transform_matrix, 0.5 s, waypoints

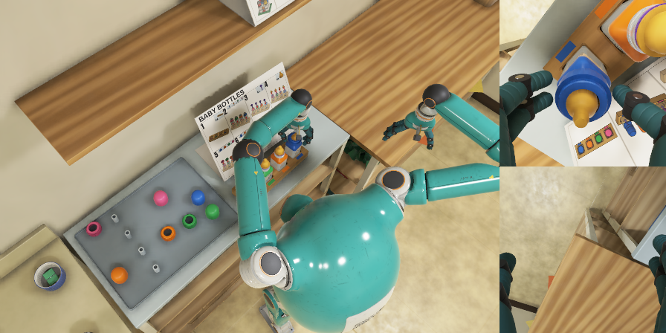R 151 -429 281, 0 0 -100, 75 66 0, 126, tips 0 -75 146, 12 74 147, -12 74 147. L 423 -172 131, -2 -1 -100, 58 81 -2, 57, tips 0 38 145, 12 -36 146, -12 -37 146. Base. Camera -221 445 1453, 41 -27 -87, -52 -85 2
right matrix: -0.661 0.750 0.004 0.151 0.750 0.661 -0.004 -0.429 -0.006 0.000 -1.000 0.281; gripper: 0.126; thumb: 0.000 -0.075 0.146; index: 0.012 0.074 0.147; middle: -0.012 0.074 0.147
left matrix: -0.814 0.580 -0.025 0.423 0.581 0.814 -0.012 -0.172 0.013 -0.024 -1.000 0.131; gripper: 0.057; thumb: 0.000 0.038 0.145; index: 0.012 -0.036 0.146; middle: -0.012 -0.037 0.146
base: 0.000 0.000 0.000

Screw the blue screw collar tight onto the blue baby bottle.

left matrix: -0.980 0.200 -0.022 0.422 0.200 0.980 -0.014 -0.173 0.019 -0.018 -1.000 0.132; gripper: 0.043; thumb: 0.000 0.029 0.145; index: 0.012 -0.028 0.146; middle: -0.012 -0.030 0.146
